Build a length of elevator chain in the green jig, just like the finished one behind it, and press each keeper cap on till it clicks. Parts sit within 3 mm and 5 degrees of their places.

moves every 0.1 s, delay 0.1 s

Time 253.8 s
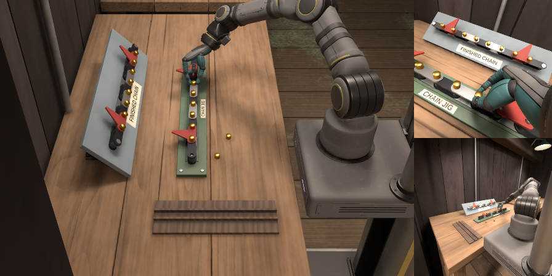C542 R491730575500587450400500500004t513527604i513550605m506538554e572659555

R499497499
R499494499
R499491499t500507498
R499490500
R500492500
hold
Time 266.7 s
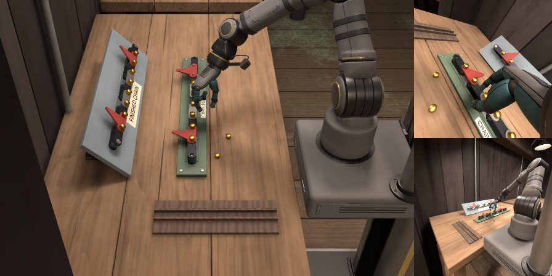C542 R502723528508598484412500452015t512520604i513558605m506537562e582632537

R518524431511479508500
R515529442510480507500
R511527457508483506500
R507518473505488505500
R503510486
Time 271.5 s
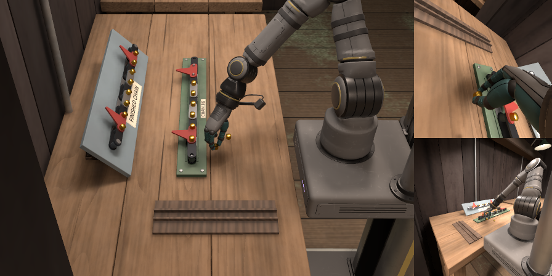C542 R507735511500600500428500431003t513528605i513550606m506537554e579634539

R487473562500505500500
R486475564500505500500
R486478564500506500500
R486482564500506500500
R486487564501506499500
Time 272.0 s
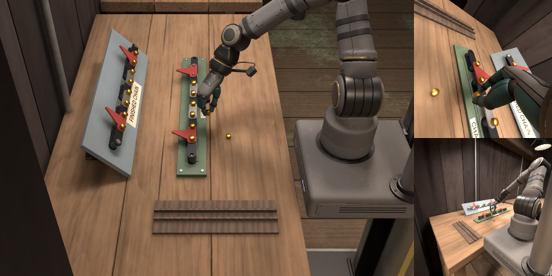C542 R502725536500600500423500436003t513528605i513550606m506537554e583634539

R486491564501505500500
R486496564501505500500
R486500564500506500500
R486505564500506500500
R486509563500506500500
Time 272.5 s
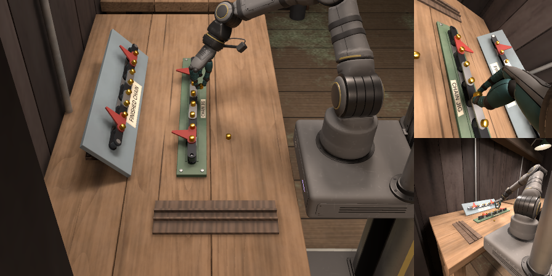C542 R496722562500600500418500442003t513528605i513550606m506537554e580641546

R486511560501505500500
R487511555501505500500
R490509543501505500500
R493506531501504500500
R496503517
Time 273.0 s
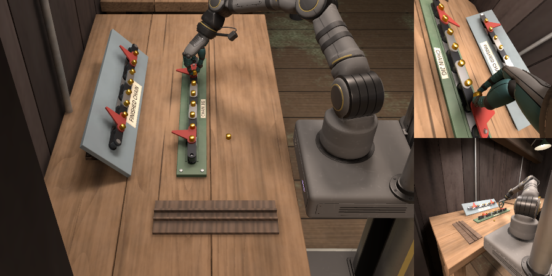C542 R491726585500600500414500449003t513528605i513550606m506537554e570657554

hold
hold
R500500500
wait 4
R500499499
hold
hold
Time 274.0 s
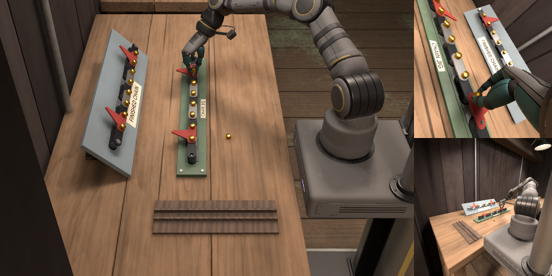C542 R491727587500600501414500450003t513528605i513550606m506537554e569658554

hold
R500501500
R500503500500501500500
R500505500
R500505499
R500506499
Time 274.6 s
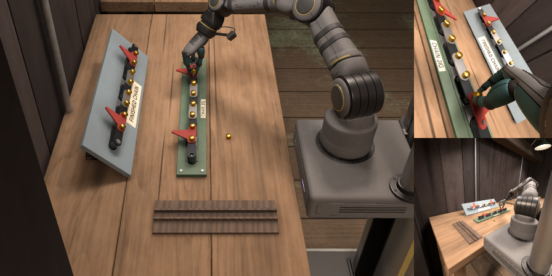C542 R491728587500600501413500450003t513528605i513550606m506537554e570659554

R499507500
hold
R499503500
hold
R500500499
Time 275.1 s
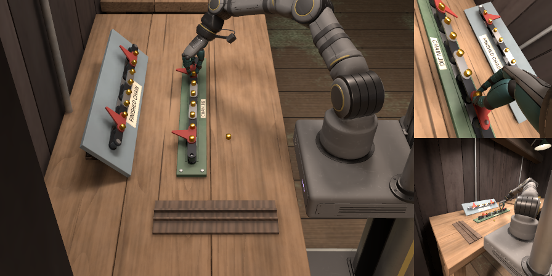C542 R491730587500600501413500450003t513528605i513550606m506537554e569659554

hold
hold
Rt500504499i501496499
Rt501500500i500499500
Rt500499500i500501500
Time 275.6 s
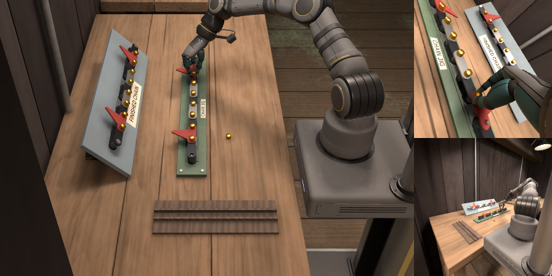C542 R491730587500600501413500450004t513527605i513551606m506537554e569659554

Rt500499500i500502500
Rt500498500i500502500
Rt500497500i499503500
Rt500495499i499506499m500499502
Ri500504499m500500504
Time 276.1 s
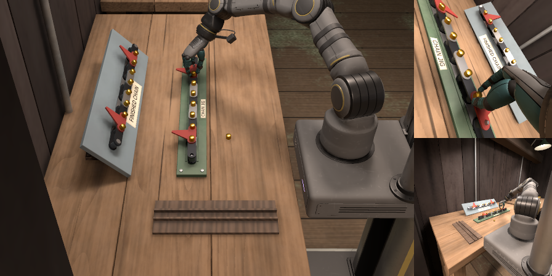C542 R491730587500600501413500450009t513524605i513554606m506537554e569659554

Rt500498500m500500503
Rm500500502
R500496499m500500502
R501488498
R504483490500498500500m500500502
R509483477500496500500
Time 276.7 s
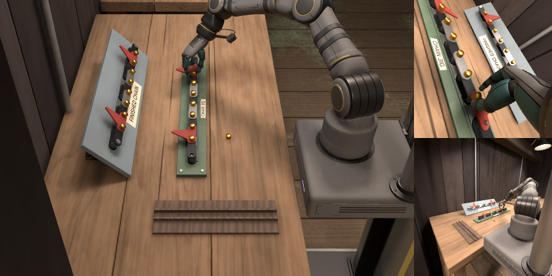C542 R491728586500600501413500450013t513521605i513557605m506536559e570657554

R515488462500494500500t500499500i500501500m500500502
R521493448499493500500
R525497440499493500500m500500502
R527499436499493500500
R527500434500493500500
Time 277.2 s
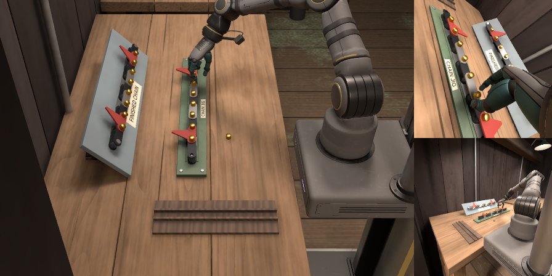C542 R497724572500600501417500444014t512520605i513558605m506536561e578647550

R527500434500493499500
R527501434500493499500
R527504434499493499500
R527511437499493500500
R525520440499492500500
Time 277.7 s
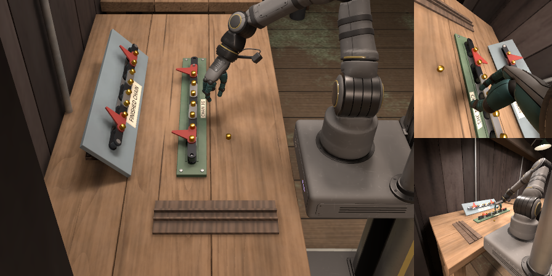C542 R508724545500600501423501437014t512520605i513559605m506536562e587634540

R521525450499493500500
R515524462499494499500
R509517476
R505509488
R502504496500499500500
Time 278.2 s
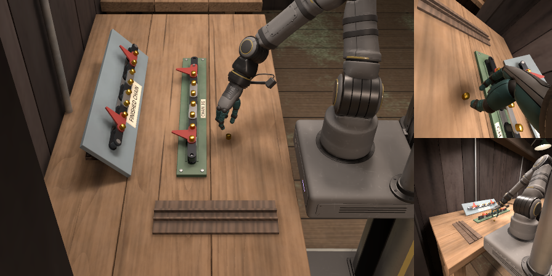C542 R516733526500600500428500430014t512520605i513559605m506536562e589633538

hold
hold
hold
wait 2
R499508500
R499517500
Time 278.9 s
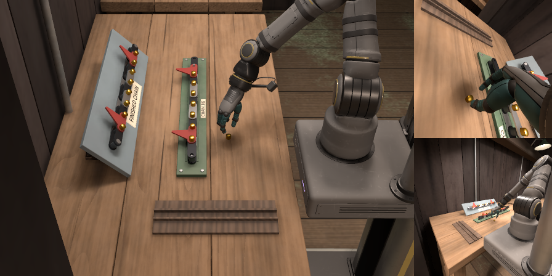C542 R517734525500600500429500430014t512520605i513559605m506536562e589633539

R499521500
R499519500t500502500
R500513500t500501500i500499500
hold
R500503500
